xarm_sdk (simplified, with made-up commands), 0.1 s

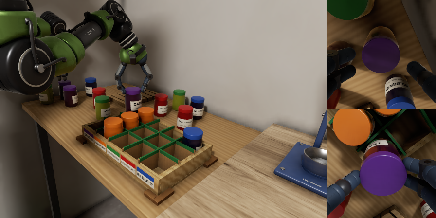R 433 -114 154, 0 0 -100, -82 57 0, 46, tips 0 -31 144, 12 32 146, -12 32 146. L 380 334 118, 0 0 -100, 57 82 0, 61, tips 0 40 146, 12 -39 147, -12 -39 146. Base. Camera -22 -689 380, 67 63 -38, 70 -71 5
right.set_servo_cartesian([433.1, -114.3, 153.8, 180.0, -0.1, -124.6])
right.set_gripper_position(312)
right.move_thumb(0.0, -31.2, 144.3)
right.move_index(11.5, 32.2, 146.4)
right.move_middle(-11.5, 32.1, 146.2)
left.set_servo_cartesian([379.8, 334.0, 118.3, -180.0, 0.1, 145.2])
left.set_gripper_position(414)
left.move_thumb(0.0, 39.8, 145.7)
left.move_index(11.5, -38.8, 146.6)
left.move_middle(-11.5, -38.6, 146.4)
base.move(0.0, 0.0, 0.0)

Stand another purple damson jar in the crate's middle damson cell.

right.set_servo_cartesian([433.6, -115.3, 149.2, 180.0, -0.1, -124.6])
right.set_gripper_position(214)
right.move_thumb(0.0, -3.8, 134.2)
right.move_index(11.5, 8.8, 140.3)
right.move_middle(-11.5, 8.7, 140.1)
left.set_servo_cartesian([378.6, 334.3, 110.7, -180.0, 0.1, 145.2])
left.set_gripper_position(417)
left.move_thumb(0.0, 40.2, 145.7)
left.move_index(11.5, -39.3, 146.7)
left.move_middle(-11.5, -39.1, 146.4)
base.move(0.0, -0.1, 0.0)
